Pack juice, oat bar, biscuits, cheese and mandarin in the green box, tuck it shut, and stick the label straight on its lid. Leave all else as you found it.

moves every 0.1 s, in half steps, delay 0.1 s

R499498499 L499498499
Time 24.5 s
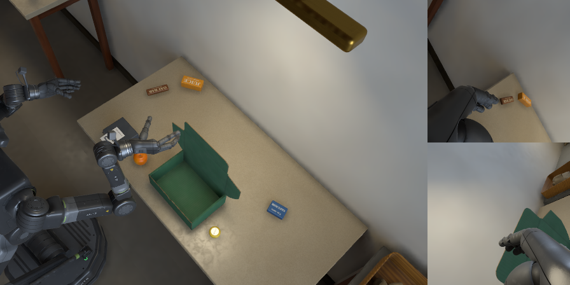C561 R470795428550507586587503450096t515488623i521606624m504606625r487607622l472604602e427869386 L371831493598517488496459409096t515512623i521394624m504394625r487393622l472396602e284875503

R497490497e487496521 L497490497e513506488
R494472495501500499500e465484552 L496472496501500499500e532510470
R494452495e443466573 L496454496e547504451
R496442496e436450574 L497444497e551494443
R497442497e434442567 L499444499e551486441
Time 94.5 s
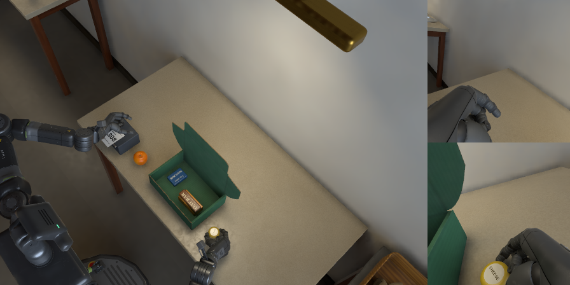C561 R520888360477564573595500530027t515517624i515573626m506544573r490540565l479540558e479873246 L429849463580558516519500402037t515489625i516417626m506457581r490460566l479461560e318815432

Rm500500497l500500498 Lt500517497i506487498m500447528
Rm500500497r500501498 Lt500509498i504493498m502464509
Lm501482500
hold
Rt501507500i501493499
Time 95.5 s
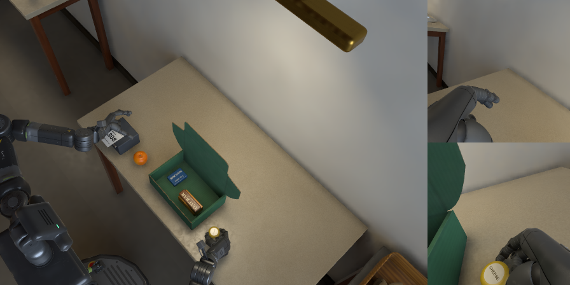C561 R520888360477564573595500530025t515518624i516572625m506544566r490541559l478541554e479873246 L429849463580558516519500402096t515512623i524394624m506393625r490460566l479461560e318817432

Rm500501498l500501498 Le497524497
Rr500501499
Le501522498
Le500528497
Le498534496
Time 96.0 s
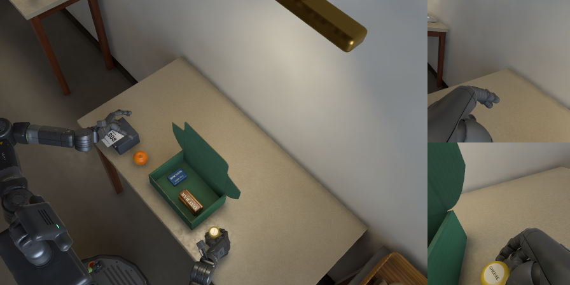C561 R520888360477564573595500530026t515518624i515573626m506545563r490542557l478542551e479873246 L429849463580558516519500402096t515512623i524394624m506393625r490460566l479461560e317823432

Le503526497
Le503528497
Le504532495
Le502538494
Le507542492
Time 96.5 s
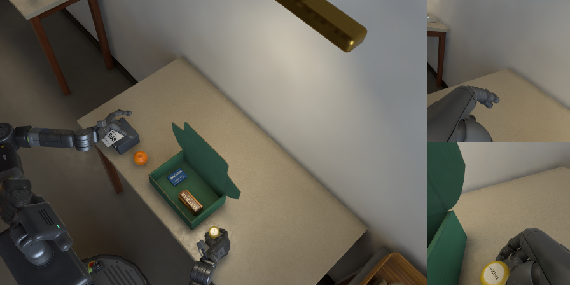C561 R520888360477564573595500530026t515518624i515573626m506545563r490543556l478542551e479873246 L429849463580558516519500402096t515512623i524394624m506393625r490460566l479461560e318830431

Le505546491
Le509550489
L501498498e513558488
Le519564484
Le523570480
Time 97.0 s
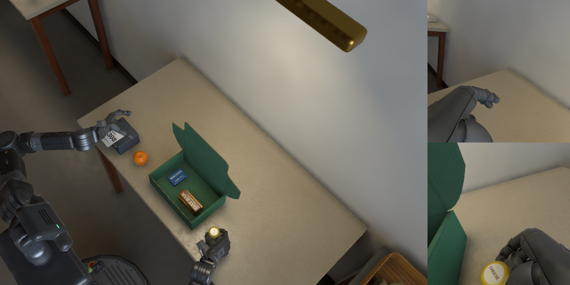C561 R520888360477564573595500530026t515518624i515573626m506545563r490543556l478542551e479873246 L429849462580558516519500402096t515512623i524394624m506393625r490460566l479461560e319842428

Le528576477
Le535580472
Le541580467
Le547578464
Le555578460
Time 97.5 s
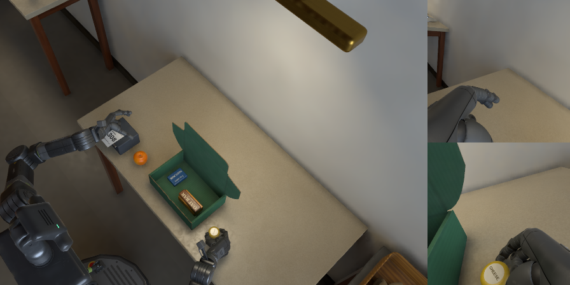C561 R520888360477564573595500530026t515518624i515573626m506545563r490543556l478542551e479873246 L429849462580558516519500402096t515512623i524394624m506393625r490460566l479461560e327860422

Le562574458
Le568568455
Le572562453
L503504490500496500500t500496501i500507501m500505500e570554452
L516516466499490502500e559542456
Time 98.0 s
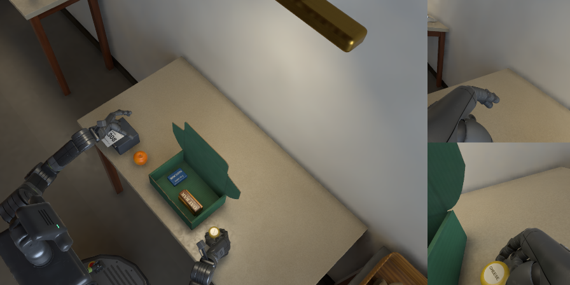C561 R520888360477564573595500530026t515518624i515573626m506545563r490543556l478542551e479873246 L429849462580558516519500402096t515512623i524394624m506393625r490460566l479461560e342877412

L531534437500480503500t500495501m500506500
L540552408499466504500t500495501i500502500m500501500
L534564392498452506500t500491502i500504501m500503501r500500498l500500498
L512564397495440506500t500499500i500500501m500502500r501500500l501500500e573538421
L489558414495436506500i500499500r500500501e560528430
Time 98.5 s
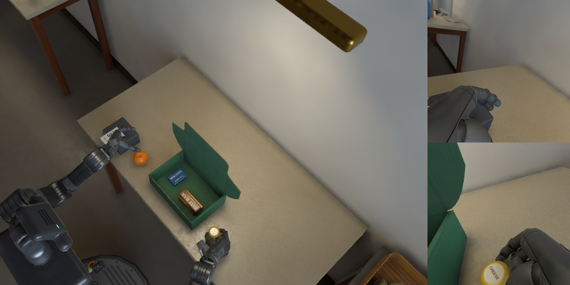C561 R520888360477564573595500530026t515518624i515573626m506545563r490543556l478542551e479873246 L436859447573560532540500408088t515504625i524402625m506399625r490460566l479461560e358888397

L473546442498442506500r500500501l500500501
R500488500 L469530468498456506500
R500464500 L479514490
R497438503500498500500 L491504498499492502500
R493418508
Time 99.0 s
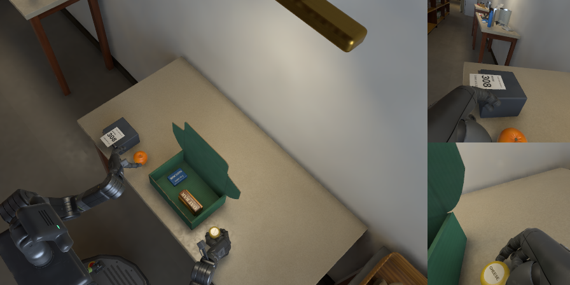C561 R521886360477564573595500530026t515518624i515573626m506545563r490543556l478542551e479872246 L431869435552564556573500432089t515505624i524401625m506401625r490460566l478461560e367893385

R490408518500496500500 L499500502
R481406534500492500500
R469416555500488500500e540480558
R452438580500484500500e533490581
R442462601500482500500e520502599
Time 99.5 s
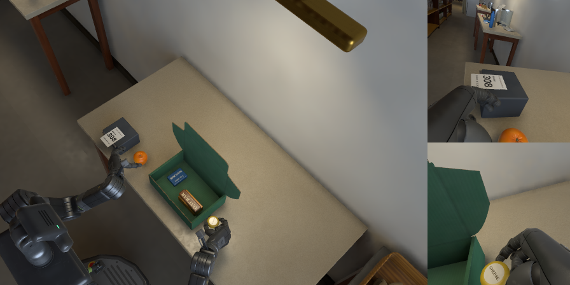C561 R517865366473564572594500535026t515518624i515573626m506545563r490543556l478542551e487867253 L431869435552564556573500432089t515505624i524401625m506401625r490460566l478461560e367893385

R433486614500482500500e507510612
R428500623500482500500e497512614
R427508625500480500500
R428508623501480498500
R427510622501480498500
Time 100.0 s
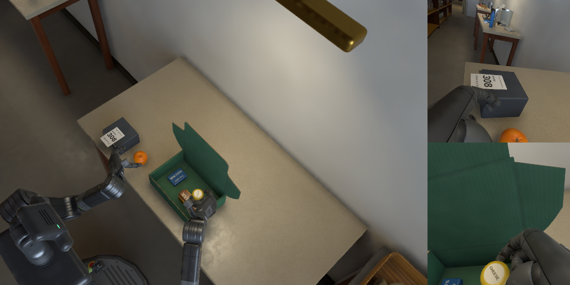C561 R501862394462564566587501549026t515518624i515573626m506545563r490543556l478542551e489868280 L431869435552564556573500432089t515505624i524401625m506401625r490460566l478461560e367893385

R430516619501482498500
R436530608500482500500
R450548586500482500500
R471570549502486501500
R491580516503490500500e484516500
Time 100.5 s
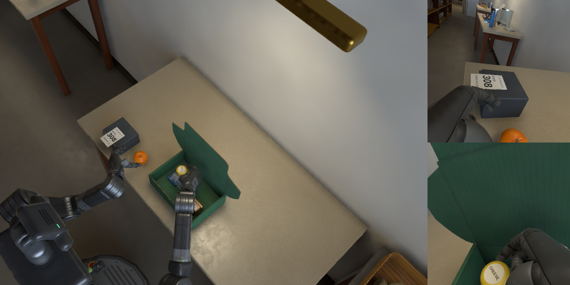C561 R485868421452565559577501563026t515518624i515573626m506545563r490543556l478542551e483867304 L431870435552564556573500432089t515505624i524401625m506401625r490460566l478461560e367893385

R501572498e490518487
R504546495
R500522497
hold
hold
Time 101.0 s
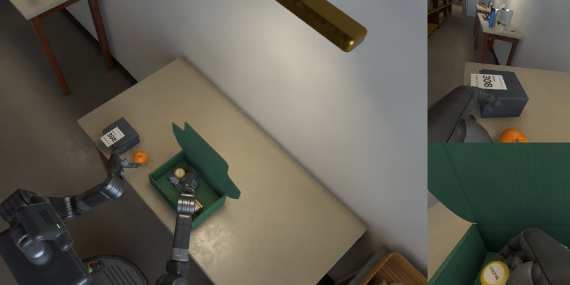C561 R484882423449564557574500567026t515518624i515573626m506545563r490543556l478542551e480871303 L431870435552564556573500432089t515505624i524401625m506401625r490460566l478461560e367893385

hold
hold
R500498497
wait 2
R500498497t500508499i501492499 L506514508t500496500i500505500m500505500
Rt500501500i500499500 L516532519t500495500i500506500
Rt500499500i500501500 L523546525i500505500m500505500
Rt500498500i500501500 L523546525t500496500i500505500m500505500e492502501
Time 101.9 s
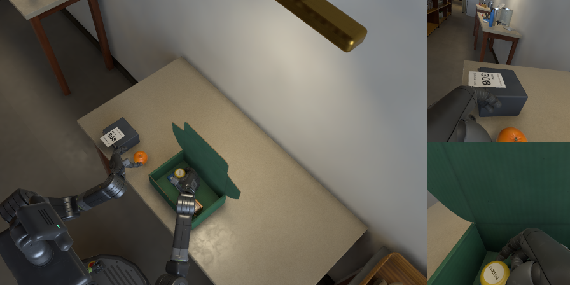C561 R484882423449564557575500567026t515518624i515573626m506545563r490543556l478542551e480871303 L432873437552564556573500432081t515502625i524406625m506405625r490460566l478461560e366893385

Rt500498500i500502500 L519542521t500495500i500506500m500505500e492500501
Rt500498500i500502500 L514536517m500505500e492500501
Rt500493500i500509500m500499503r500499502l500499502 L509532511t500496500i500505500m500505500
R500494497500502500500t500492500i500510500m500500506 L506528508t500496500i500505500m500505500
R500470497500506500500t500494500m500500506r500498506l501498505 L503516503t500496500i500505500m500505500
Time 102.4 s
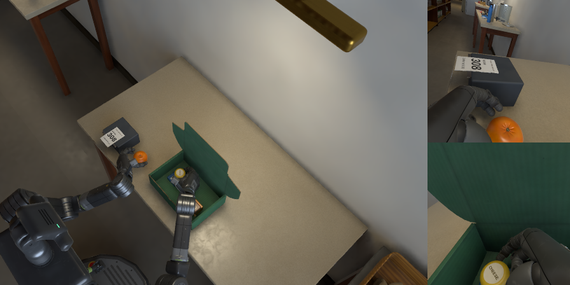C561 R484882423449564557575500567032t515514625i515578626m506544564r490542557l478542552e480871303 L437883442552564556573500432068t515496624i524413625m506412625r490460566l478461560e365893384

R502444491502512501500m500500506r500500504l500499504 Lt500496500i500505500m501505500
R512420471502518501500m500499505r500499503l500500503 Lt500496500i500505500m501505500
R529418445502524501500r500500502l500500502 Lt500496500i500505500m500505500
R549436415503524500500m500500502r500500502 Lt500501500i500505500m499500500
R563456396504524501500r500500502 Lt500497500i500501500m500501500
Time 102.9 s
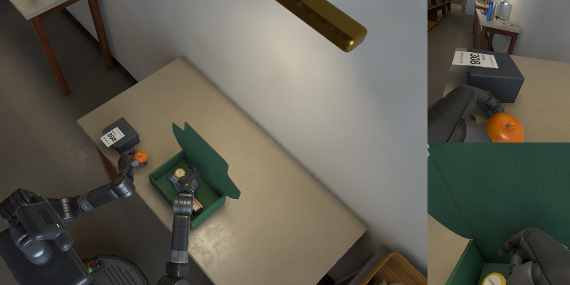C561 R487870418456563563582500557042t515508625i515585626m506543573r490541563l478540557e482870301 L437886443552564556573500432057t515491624i524420625m507419625r490460566l478461560e364894384

R571472384504522501500m500500501r500500502l501500501e525506403 Lt500492500i500502500m500502500r500500498l501499498
R572474383503522503500e524500399 Lt500486499i499503499m500505499r500500497l501500497
R570476381502522501500r500500502l500500501e519496398 Li499505499r500500497l501500497
R570474381502522501500l500499501e512492400 Lt501488499i499507499m500507498r500500497l501500497
R569476383503522500500e508488399 Lm500508499r500500497
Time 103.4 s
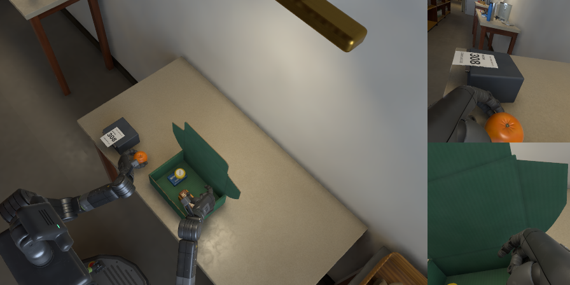C561 R504861392469561573592499540042t515508625i515585626m506543574r490541565l479540559e487871278 L437885443552564556573500432054t515489624i523421625m506419625r490460563l479461557e364894384

R569474383503522500500 Lr500500497l500500498
R569474383503522500500 Lm500507499r500500497l500500498
R569474386503522503500
R571476384503522503500 Lt501488499m500506499r500499497l500499498
R571476384502522501500
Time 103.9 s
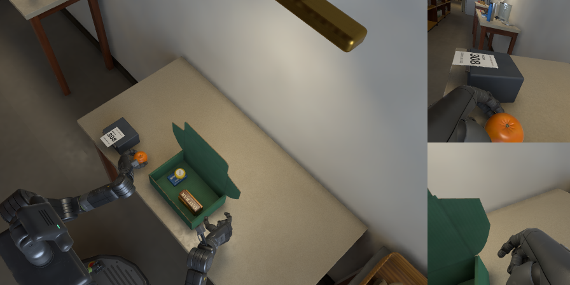C561 R522855363483559579598499522042t515508625i515585626m506543574r490541566l479539559e487867254 L437885443552564556573500432053t515489624i523422625m506420625r490460559l479461554e364894384

R565474390502522501500
R562476397502520501500e485458419 Lr499499499l500499499
R550480417503516500500
R538486438501512498500
R520492467500508500500 L499500502r500499499l500499499
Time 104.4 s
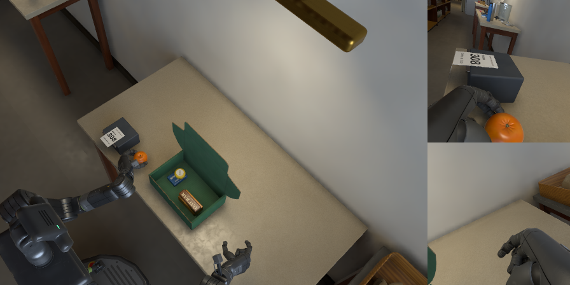C561 R539850337496557582600500504042t515508625i515585626m506543574r490541566l479539559e484858233 L437885442552564556573500432053t515489624i523422625m506420625r490459557l478459552e364894384

hold
hold
hold
R497498500
hold
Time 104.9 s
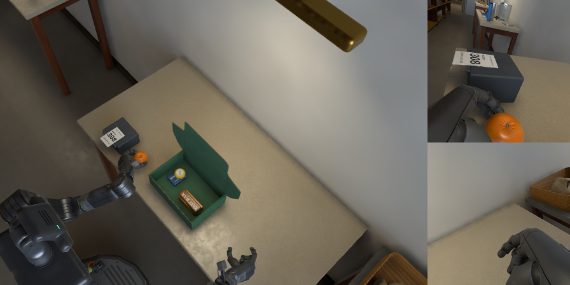C561 R542849333499557582600500501042t515508625i515585626m506543574r490541566l479539559e483857231 L437885443552564556573500432053t515489624i523422625m506420625r490458556l478458551e364894384

hold
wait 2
R497498503 L497498503
L496498505
hold
hold
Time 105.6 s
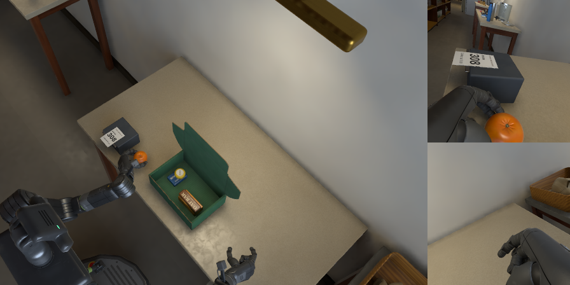C561 R542849333499557582600500501042t515508625i515585626m506543574r490541566l479539559e483857231 L437885443552564556573500432053t515489624i523422625m506420625r490458556l478458551e364893384

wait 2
L498494499
L500472500
L503444497500502500500
L515416489497506503500e550480527
L531402476496510505500e572470533
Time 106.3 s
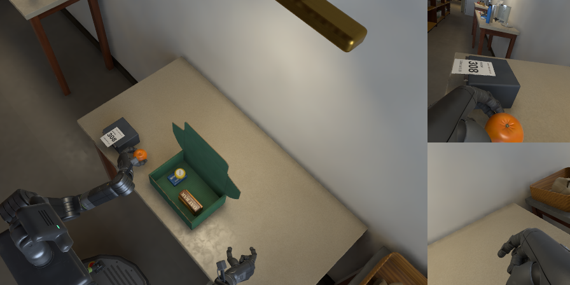C561 R542849333499557582600500501042t515508625i515585626m506543574r490541566l479539559e483857231 L438878442552564556573500431053t515489624i523422625m506420625r490458556l478458551e366893385

L554394462495516509500e596460530
L573398449494522510500e614454508
L591416441491528513500e619452481
L605440440491532516500e610454468
R496496502 L616478442491534516500e581454485
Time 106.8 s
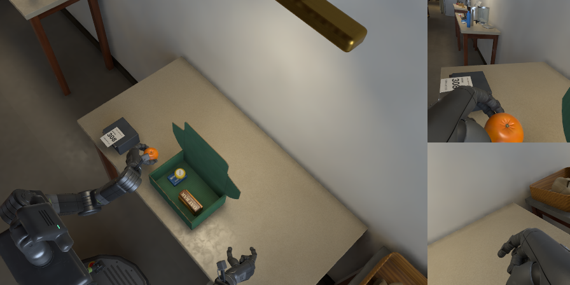C561 R542850333499557582600500501042t515508625i515585626m506543574r490541566l479539559e483857231 L455856431555572543560502420053t515489624i523422625m506420625r490458556l478458551e390883389

L622514447493534515500e552454516
L619546454491532513500e530456539
L615564462491530513500e525454545
L611574463491530513500e526450543
L608578464491530513500e530444536
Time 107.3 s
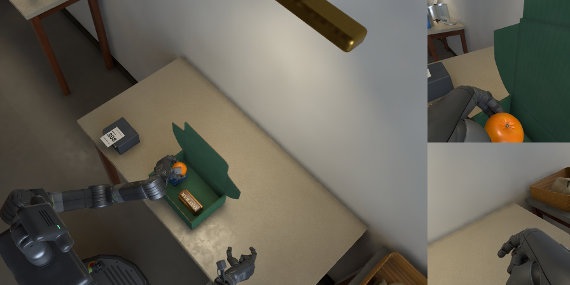C561 R542849333499557582600500501042t515508625i515585626m506543574r490541566l479539559e483857231 L485864418553582523536503407053t515489624i523422625m506420625r490458556l478458551e404872392

L580580474491524511500e522460524
L551578486493518508500e508480515
L522570495495510503500e497496513
L506552500e491502508
L496528502
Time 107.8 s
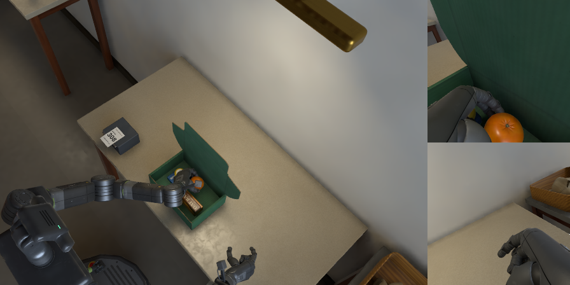C561 R542850333499557582600500501042t515508625i515585626m506543574r490541566l479539559e483857231 L500882412549587511521501402053t515489624i523422625m506420625r490458556l478458551e408864397

hold
hold
L499506502499500502500
hold
hold
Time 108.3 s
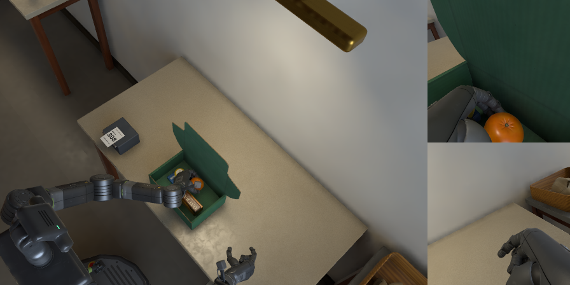C561 R542849333499557582600500501042t515508625i515585626m506543574r490541566l479539559e483857231 L500884412549586510520500402053t516489624i523422625m506420625r490458556l478458551e407864398

R492480519497496497500t500504500i500496500 Lt500494500i500503500m500503499
R483460541494494498500i500491500 Lt500501500i500501500m500501500
R474438567491490498500t500504500i500496500 Li500499500m500499500
R465424583490488497500t500504500i500496500 Lt500502500i500498500m500498500
R462412594487484494500i500498500 Lt500502500i500498500m500498500
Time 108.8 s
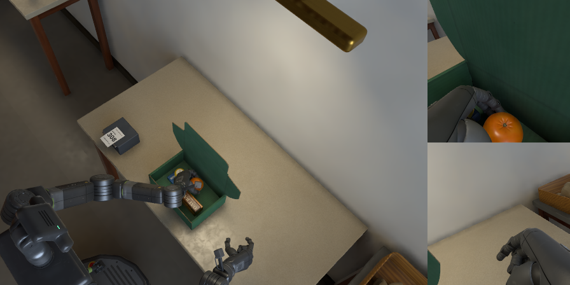C561 R538841342496561579600499506035t515512625i515579626m506543574r490541566l479539559e489855238 L500885412549587510520500402056t516491624i524421625m506419625r490458556l478458551e407864398

R459406597487484494500t500503500 Lt500502500i500497500m500497500
R456402600487484494500t499500500i500498500 Lt500507500i500490500m500492500r500500503l501502502
R456402600487484494500t500505500i500494499m500500499r500500499l500500499 L494492500t499507500i500489500m500490500r500501504l500501502
R458402601487484494500t500502500i500500499m499500500r500499500l501500500 L494472498501502493500r500503505l501502506
R457402603487484494500t500502500i500501500m499500500 L493444496502506486500r500501506l500500504
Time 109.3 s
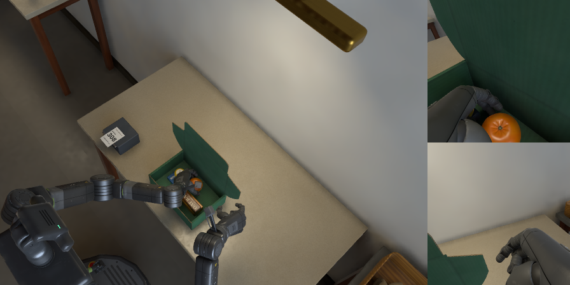C561 R529820366489570571598496520028t515516625i515574625m506543574r490541566l478539559e503845267 L500884412549587510520500402073t516498624i524410625m506409625r490459559l478459553e407864398

R455408601487482494500m500500501l500500501 L488412490503510469500l500501502
R454412606485480493500 L482390482504514453500r500499503l500500502e461512533
R453420613481476492500 L474376475504518440500r500500502e450518536
R452434617475470489500 L474372475504520437500e451518532
R450456623469462487500 L475372473502522436500r500500501l500500501e455516525
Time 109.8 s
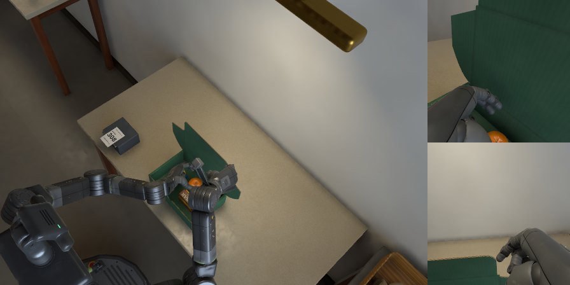C561 R518800392481580557593495537028t515517625i515577626m506543575r490540566l478539560e504823298 L497860408576564506509498400076t515499624i524408625m506407625r490460565l478460558e400866404

R454480618465458486500 L480380475504520440500l500500501e462512517
R462504596468460485500 L483402480503516450500e472510511
R473518569474466488500 L487428484503512463500e481508507
R486520535485480493500 L494460489503506479500
L498482493501502490500l501501501
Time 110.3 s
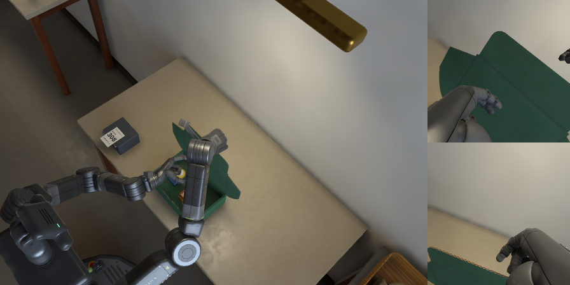C561 R508799415477594526576500565028t515517625i515577626m506543575r490540566l478539560e490802323 L494834403596528495494500400076t515499624i524408625m506407625r490460566l478460559e391869408

hold
L500498497
hold
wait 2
Lt500501500i499498500m500506499
Lt500505500i496493500m499526490
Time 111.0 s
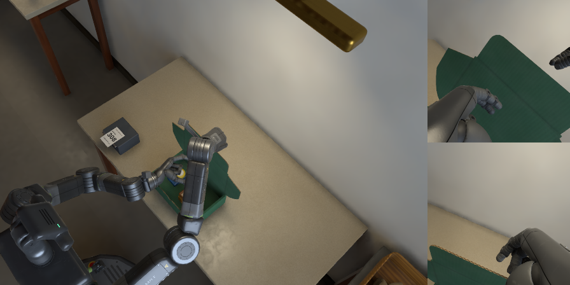C561 R508799415477594526575500566028t515517625i515577626m506543575r490540566l478539560e489801324 L494833403597526494494500400076t515499624i524408625m506407625r490460566l479461560e391870408

Lt500510500i494491500m499541473
Lt500511499i493492500m500539457
Li497493499m499522463
Lm501508477
Li498498499
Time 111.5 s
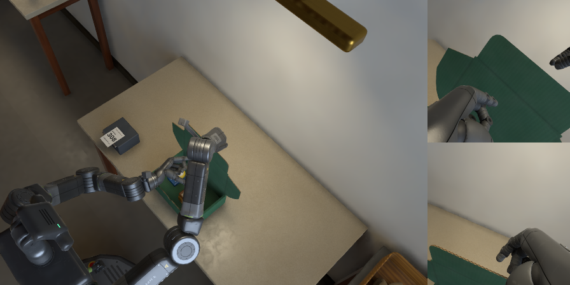C561 R508799415477594526575500566028t515517625i515577626m506543575r490540566l478539560e489801324 L494833403596526494494500400070t515511624i517397625m505455584r490460566l479461560e391870408

Lt500501500m501501496
hold
hold
L514492496499500492500t500497501i500505502
R498500499 L531486492500500482500t500492502i500512502
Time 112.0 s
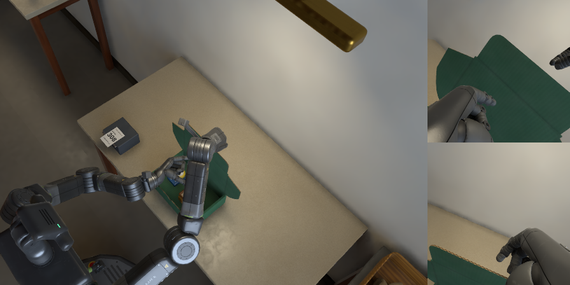C561 R509799415477594526575500566028t515517625i515577626m506543575r490540566l478539560e489801324 L494833403596526494494500400072t515512623i515395624m506457574r490460566l479461560e391870408

R497518497 L543484492500500476500t500487501i500516501
R495536496 L542484497498500477500t500488500i500512500
R495548493 L537488503499500483500t500490499i500510499
R492544493 L527492505t500490500i500511500e513492498
R488534490 L513496506t500487500i500506500
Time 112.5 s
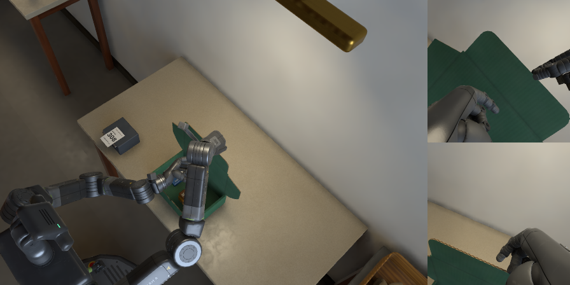C561 R508805415477594526575500566028t515517625i515577626m506543575r490540566l478539560e491807323 L504830402599510494494500400047t515497624i515413625m506457574r490460566l479461560e395871403

R484522488503500497500 L502496507t500489500i500505500
R482514487507500492500 L499496507t500496500i500504500
R480514483512500486500r500501500 L499496507t500498500
R479518482514500483500 L499498507i500503500
R479522482517500480500 L495502509t501491499i501509499m500500498r500500498l500499498
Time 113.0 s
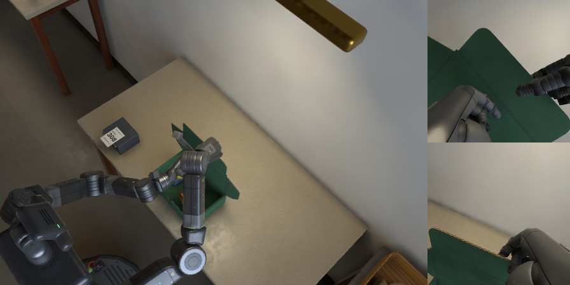C561 R505811412483594530575493566028t515517625i515577626m506543575r490540566l478539560e495815318 L506829404599509494494500400030t515485624i515423625m506457574r490460566l479461560e396870404

R480528483521500479500 L477512514t500499500i500501500m499500500r500501500l500499500
R480534483522500477500 L456526523i500498500r500500501l500500501
R480544483524500476500 L436536532500502503500m500500501r500500501l500501501e427522530
R482554484525500474500r500500499 L424538543500506506500t500501500e410514544
R485564487527498475500e507574446 L415534562503512515500e390490566
